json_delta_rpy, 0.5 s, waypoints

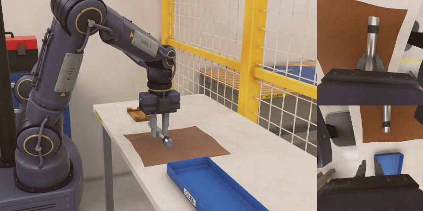R 393 -171 131, -1 1 -100, 100 -1 -1, 24. L 458 10 55, 0 0 -100, -100 1 0, 24. Base. Camera 49 -1123 531, 32 90 -30, 94 -34 0

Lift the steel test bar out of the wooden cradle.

{"right": {"position": {"x": -0.1, "y": 0.1, "z": 0.0}, "rotation": {"roll": -0.1, "pitch": 0.0, "yaw": 0.0}}, "left": {"position": {"x": -3.3, "y": 0.2, "z": -20.1}, "grip": 0.00}, "base": {"forward": -0.1, "left": 0.0, "turn_left": 0.0}}
